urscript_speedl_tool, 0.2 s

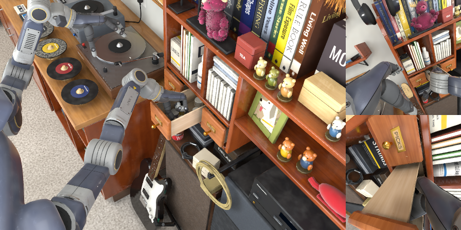R 30 975 862, 36 82 -44, 80 -3 60, 15, tips 13 26 124, 15 67 125, 6 45 63, -10 43 56, -22 42 51. L -214 713 962, 41 90 -10, -80 31 -51, 96, tips 15 12 123, 21 -106 124, 4 -106 125, -13 -107 122, -28 -104 102. Camera 2017, 0 74 67, 100 0 0

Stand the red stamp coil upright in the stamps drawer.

speedl(in_tool([-0.004, -0.003, -0.001, 0.00, 0.00, 0.00]), a=5) # right
rq_move(220) # right
set_thumb([-0.005, -0.050, 0.010]) # right
set_index([-0.005, 0.050, 0.010]) # right
set_middle([0.000, 0.000, 0.000]) # right
set_ring([0.000, 0.000, 0.000]) # right
set_little([0.000, 0.000, 0.000]) # right
speedl(in_tool([0.000, 0.000, 0.000, 0.00, 0.00, 0.00]), a=5) # left
rq_move(0) # left
set_thumb([0.000, 0.000, 0.000]) # left
set_index([0.000, 0.000, 0.000]) # left
set_middle([0.000, 0.000, 0.000]) # left
set_ring([0.000, 0.000, 0.000]) # left
set_little([0.000, 0.000, 0.000]) # left
